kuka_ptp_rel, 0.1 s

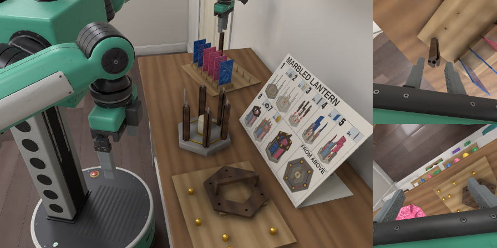R joints 154 80 -131 123 -69 104 -138, 400 -416 323, 0 0 -100, 0 100 0, 110. L joints 100 83 -100 89 -89 90 -16, 510 624 169, 0 0 -100, -37 -93 0, 36. Torso joints 606. Base. Camera 599 -825 740, -14 77 -63, 98 18 1

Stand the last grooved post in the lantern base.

L: PTP_REL {A1 -1.39, A2 0.08, A3 -0.44, A4 0.12, A5 -0.17, A6 -1.83, A7 0.04}
